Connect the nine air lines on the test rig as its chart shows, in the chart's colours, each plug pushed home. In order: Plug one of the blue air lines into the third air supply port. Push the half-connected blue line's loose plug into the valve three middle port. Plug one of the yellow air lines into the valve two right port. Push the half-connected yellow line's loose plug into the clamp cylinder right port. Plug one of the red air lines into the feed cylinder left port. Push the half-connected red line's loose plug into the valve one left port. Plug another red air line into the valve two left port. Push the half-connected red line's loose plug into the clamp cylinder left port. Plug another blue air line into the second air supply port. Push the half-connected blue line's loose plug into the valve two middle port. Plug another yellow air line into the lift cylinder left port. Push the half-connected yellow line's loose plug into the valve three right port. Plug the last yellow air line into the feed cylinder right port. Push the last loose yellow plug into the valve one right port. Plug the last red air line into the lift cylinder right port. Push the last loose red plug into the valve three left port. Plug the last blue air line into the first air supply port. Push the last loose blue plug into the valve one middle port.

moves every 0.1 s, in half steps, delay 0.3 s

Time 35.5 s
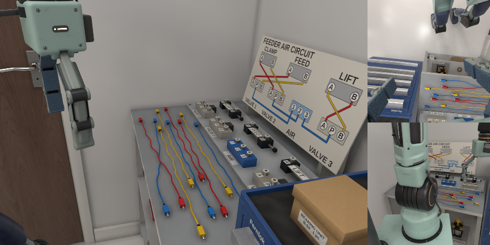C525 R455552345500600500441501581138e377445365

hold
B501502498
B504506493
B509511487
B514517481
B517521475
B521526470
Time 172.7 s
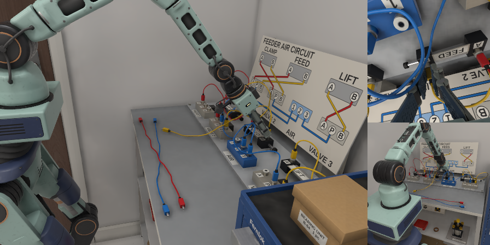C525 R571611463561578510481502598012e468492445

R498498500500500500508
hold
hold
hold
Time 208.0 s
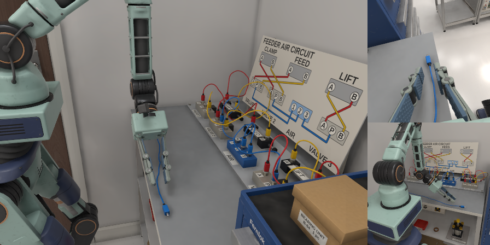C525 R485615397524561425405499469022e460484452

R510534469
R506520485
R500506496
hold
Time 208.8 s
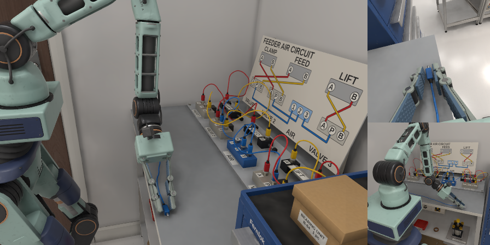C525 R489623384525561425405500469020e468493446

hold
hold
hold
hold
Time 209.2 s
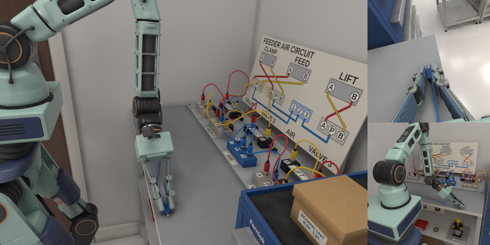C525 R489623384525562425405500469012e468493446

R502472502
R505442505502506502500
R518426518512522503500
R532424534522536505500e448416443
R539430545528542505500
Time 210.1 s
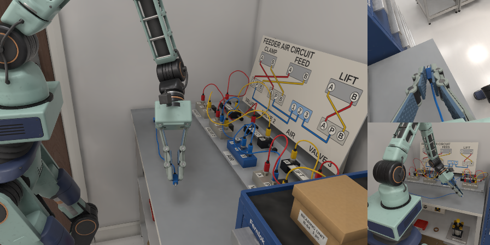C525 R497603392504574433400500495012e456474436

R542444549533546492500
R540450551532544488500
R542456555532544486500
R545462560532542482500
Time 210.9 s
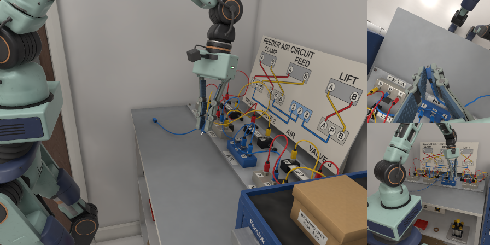C525 R516580415488598483419501559012e449467420

R553498581530532465500
R553502581529532461500
R553508581525532461500
R549522574521532462500
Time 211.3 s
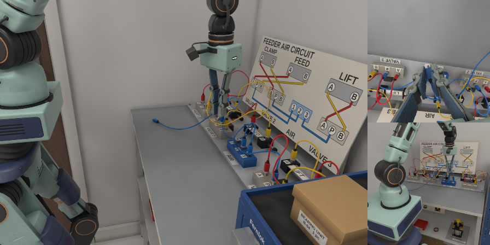C525 R527577431509599506439501579012e445463418

R543540566516532464500
R534562550512532465500
R524572537510530471500
R515572524507526479500
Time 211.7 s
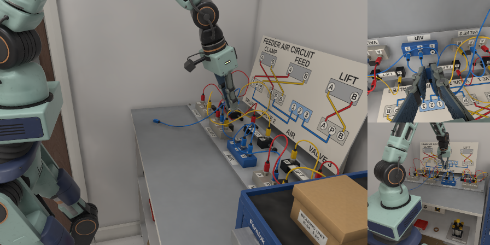C525 R537579446536592517457500590012e443462420

R509558511502518486500
R502534504499510492500
hold
hold
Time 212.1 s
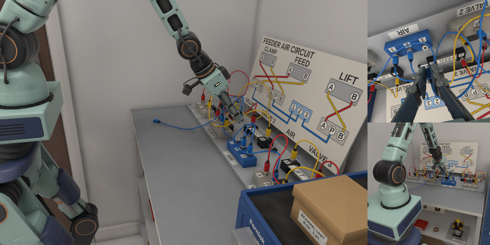C525 R543594455559580512479500598012e450467433

hold
R500518500
R500534500
R500542500
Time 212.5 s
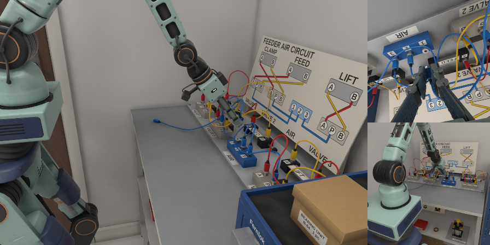C525 R543597455562578510482501598012e452470438

R500538500
R498530500
R498522500
R500522498
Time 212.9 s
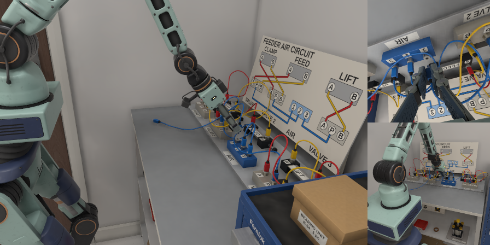C525 R543604455561578510482501598012e455473438

R500526500
R500530498
R500536498
R500536498
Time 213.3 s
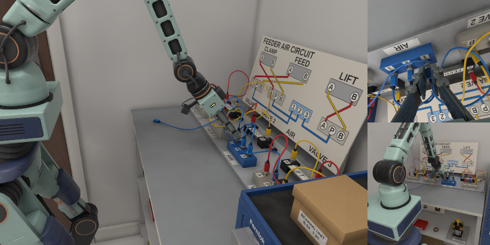C525 R543608455562578510482501598012e459477438

R500524498
R500512498
R500500498
R500496498
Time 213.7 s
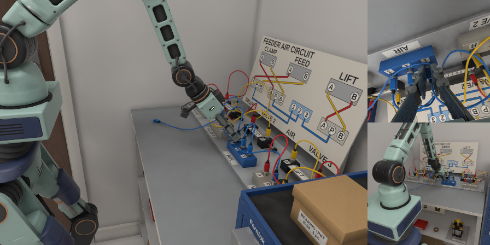C525 R543611455563577511482501598012e461479438

hold
hold
R498498498500500500510
R498498498500500500508
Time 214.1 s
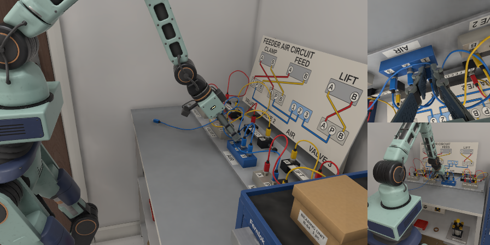C525 R543610455561578511482501598012e460478438

hold
hold
R500500502
hold
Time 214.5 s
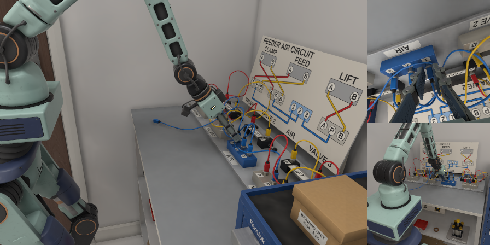C525 R543610455561578511482501598019e460478438

hold
R482476498500500504500
R463448493499500510500
R449418490496500516500
R445402491495500526500
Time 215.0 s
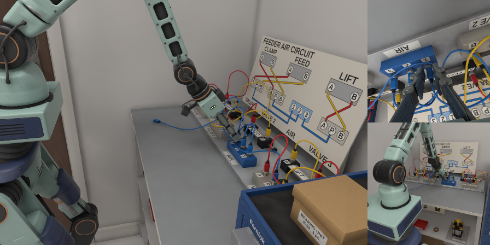C525 R543610455561578511482501598020e459478438

R446396500493502537500
R451398508494506548503
R450432532494514554500
R447470552493520556500
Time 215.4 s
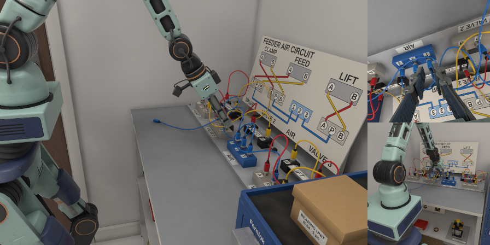C525 R533594453552585509482501598020e445464438

R445502570493524556500
R445520576495528556500
R447534576500528552500
R449544574504528551503
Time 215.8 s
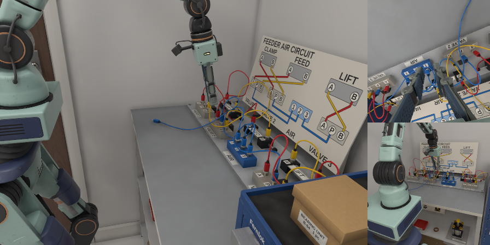C525 R522579459517598503491499600023e438461445

R449552572508528551500
R449560572510528552500
R451566571512528548500
R449574568515528546500
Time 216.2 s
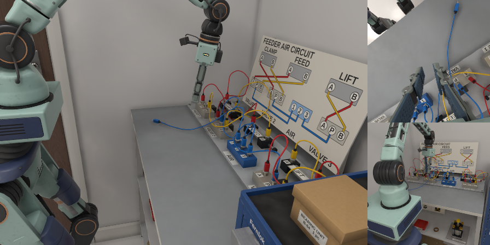C525 R510585476478598502512500599023e451474455

R450576565517526544500
R452578563519526543500
R462564550516522534500
R472548535513518524500
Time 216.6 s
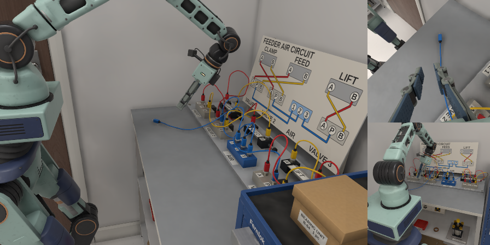C525 R499599492447583518532501595026e465494457

R486524518509510511500
hold
hold
hold
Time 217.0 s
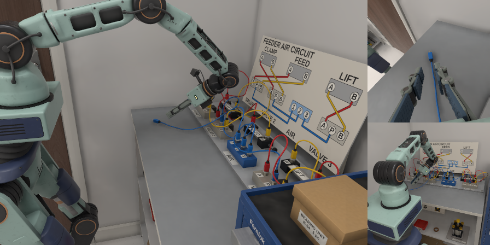C525 R490613503432564536547501588026e473513455

R478508514500502500497
R454518527500506500495
R440524533500506500500
R442528531500506500500
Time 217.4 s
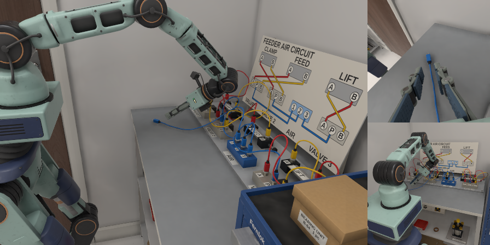C525 R490614503431562538548500588026e474515455

R454534527
R470532519500502500500
R487520507
hold
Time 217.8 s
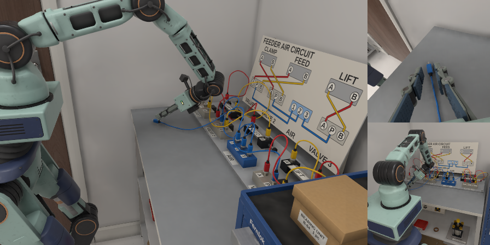C525 R478619510433562541552500585026e471510458

R500500500
R500500500500500500479
hold
hold
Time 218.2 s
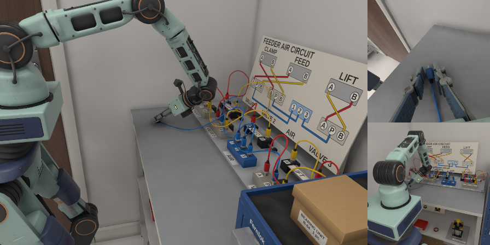C525 R474624512433562542553500585021e471512459

hold
hold
hold
hold
hold
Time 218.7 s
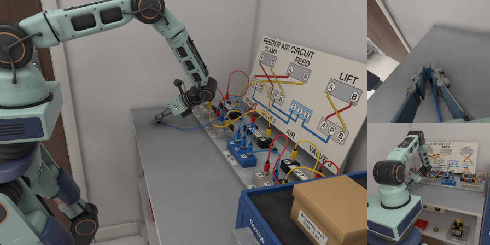C525 R474624512433562542553500585013e471512459

hold
hold
R502468502498498498500
R505436505497496494500
R517418510488486480500
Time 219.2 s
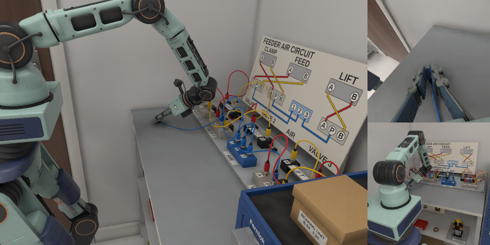C525 R474624512433562542553500585012e471512459

R528412519482474468500
R535414526481468459500
R537418527481466455500
R539426525483466454500
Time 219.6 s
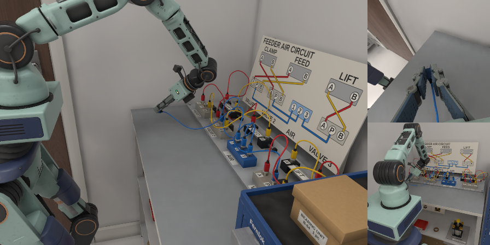C525 R477610514438571533547500588012e466501461

R539430525487466454500
R541436525492466453500
R544444523496464453500
R546454524498464453500
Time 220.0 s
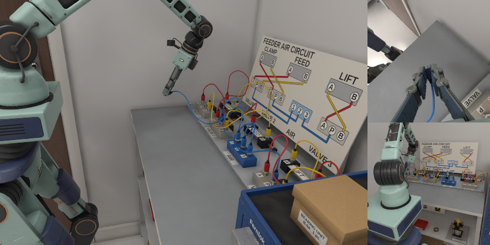C525 R485592520460591509523500597012e451486470

R549464524501462454500
R551474524503460454500
R555484525507460457500
R559494525511460459500
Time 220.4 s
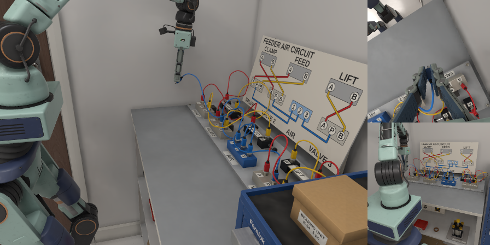C525 R495580525494600500495500600012e439476474

R562504523513458461500
R562518522517460462500
R558532519518462464500
R551558514520468466500
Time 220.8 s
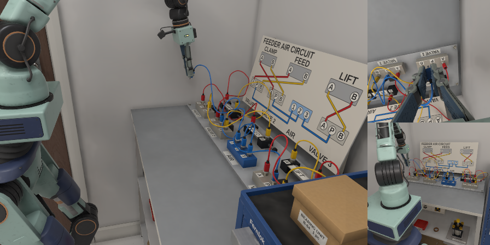C525 R508577530524597509465500594012e432471473

R541578511519476472500
R528578505515484480500
R514562500510492487500
R506536497507498493500
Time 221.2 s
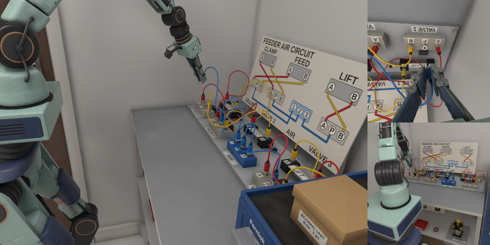C525 R520586534543585529442502581012e435471470

R500514498
hold
hold
R500518500
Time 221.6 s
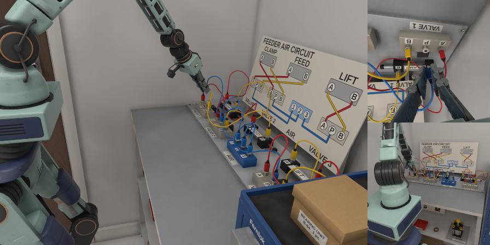C525 R523597535549579538437502578012e442477472

R500534500
R500540500
R500540500
R500530500
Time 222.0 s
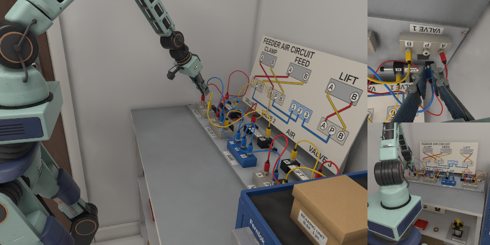C525 R523600535549579537437502578012e442478473

R500524500
R500522498
R500524498
R500532498
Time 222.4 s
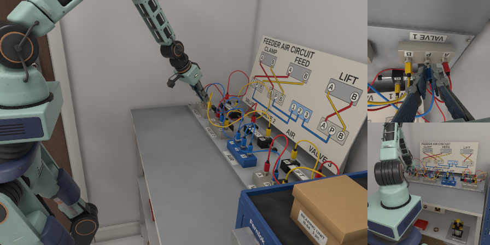C525 R523607535549579538437502578012e445483475

R500538498
R500536500
R500524498
R500512498
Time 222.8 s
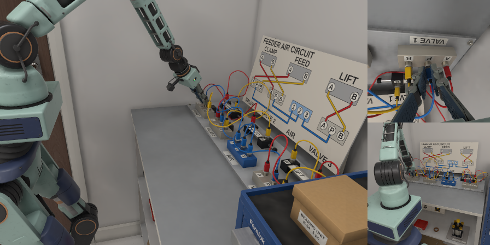C525 R523610535550578539437502578012e446485477

R500500498
R500498498
hold
hold
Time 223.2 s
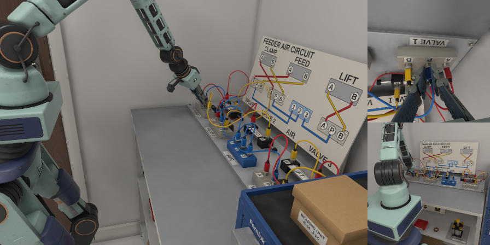C525 R523611535549578538437502578012e446486477

hold
hold
R498498498498500500510
R498498498498500500508
hold
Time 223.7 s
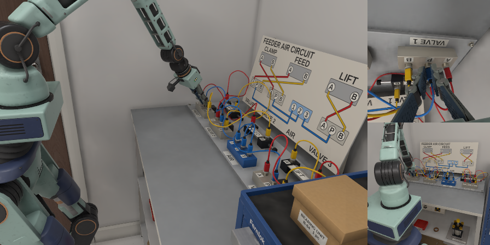C525 R523611535549579538437502578012e446485477

hold
hold
hold
R487478490
R472452479
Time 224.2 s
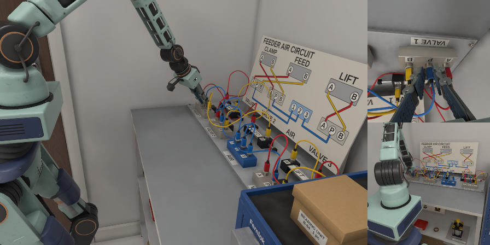C525 R523610535549579537437502578020e445485477

R461426471502500500500
R456412466
R458400463500500502500
R463398459502502502505
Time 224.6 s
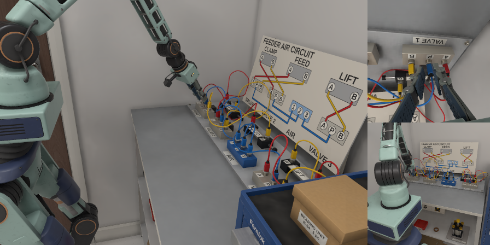C525 R518603531549579537437502578020e442480475

R469412440502506502500
R474432418502510500511
R478452401502514498500
R483468393502516496506
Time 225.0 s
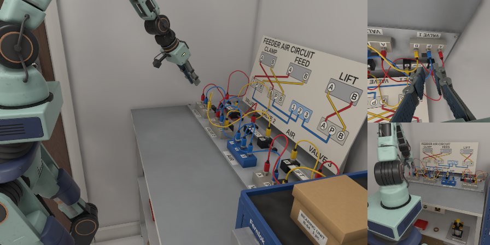C525 R510582523549578538438500579022e431463462

R487474392500518496500
R487476392500518498506
R485476391500518498500
R486476396500516496503
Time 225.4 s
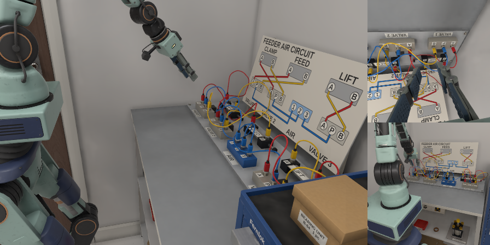C525 R505572501554577534447500585037e419452448

R490480416500514496500
R495488441500510498500
R500496470
hold
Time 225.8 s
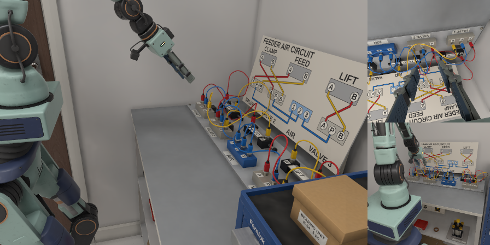C525 R501566478560575528458500591045e408447436

hold
hold
R500500500500502500500
hold
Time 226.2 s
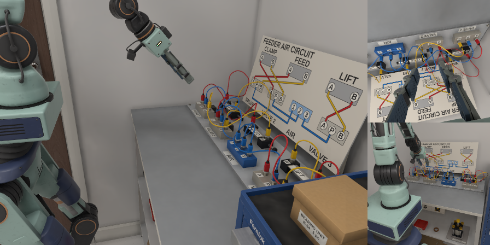C525 R500565472562574527461500592045e404446433

hold
hold
hold
hold
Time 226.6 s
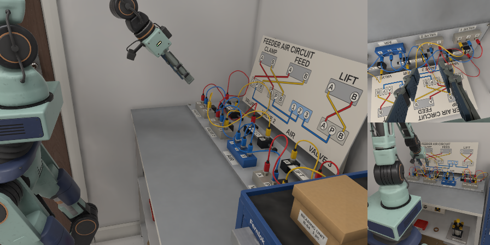C525 R500565472562574526461500592045e404446433

hold
hold
hold
hold
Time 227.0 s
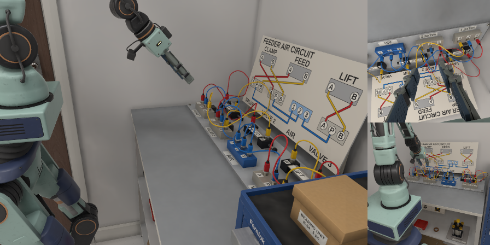C525 R500565472562574526461500592045e404446433

hold
hold
hold
hold
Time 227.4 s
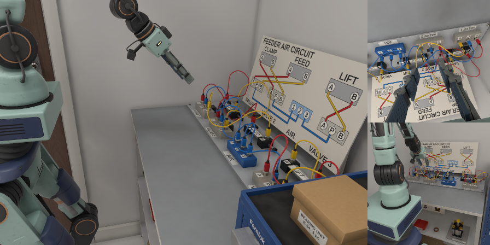C525 R500565472562574526461500592045e404446433

done
